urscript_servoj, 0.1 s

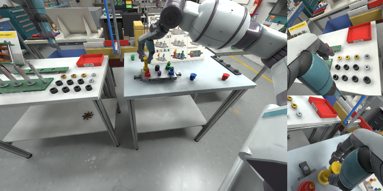R joints 110 82 -61 120 73 -72 37, 675 -415 106, 1 1 -100, 100 4 1, 20, tips 21 37 153, 34 76 155, 8 77 154. L joints 138 24 -74 99 68 -98 70, 767 -44 266, 0 0 -100, -100 0 0, 119, tips 22 14 152, 30 -130 154, 6 -130 154. Torso joints 289. Base. Camera 238 -50 381, 56 -44 -71, -62 -78 0
servoj([1.9172, 1.4239, -1.0628, 2.0902, 1.2716, -1.2572, 0.6485]) # right
rq_move(213) # right
set_thumb([0.021, 0.037, 0.153]) # right
set_index([0.034, 0.076, 0.155]) # right
set_middle([0.008, 0.077, 0.154]) # right
servoj([2.4016, 0.4241, -1.2918, 1.7262, 1.1886, -1.7113, 1.2185]) # left
rq_move(0) # left
set_thumb([0.022, 0.014, 0.152]) # left
set_index([0.030, -0.130, 0.154]) # left
set_middle([0.006, -0.130, 0.154]) # left
set_torso([0.289])
set_base([0.000, 0.000, 0.0000])

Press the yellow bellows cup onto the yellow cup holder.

servoj([1.8993, 1.4256, -1.0741, 2.0907, 1.2595, -1.2390, 0.6526]) # right
rq_move(245) # right
set_thumb([0.024, 0.062, 0.145]) # right
set_index([0.031, 0.064, 0.150]) # right
set_middle([0.008, 0.065, 0.149]) # right
servoj([2.4011, 0.4209, -1.2933, 1.7199, 1.1877, -1.7099, 1.2155]) # left
set_base([0.000, 0.000, 0.0002])
